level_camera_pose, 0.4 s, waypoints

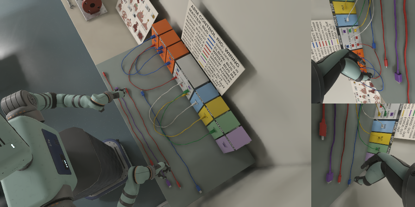R 67 1130 -5, 56 69 -45, 56 8 82, 17, tips 12 19 104, 13 60 105, 5 36 62. L -202 1130 467, -3 69 73, -100 0 -4, 17, tips 13 -19 105, 13 -60 105, 5 -36 62. Base. Camera 2058, 1 95 32, 100 -1 0
R517783249556569455556508582017t500500500i500500500m500500500 L449783367497569573400500496017t500500500i500500500m500500500 B500500500

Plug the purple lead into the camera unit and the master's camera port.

R519792238541565436583501555017 L441792376467565569410500457018t500501500m500500499
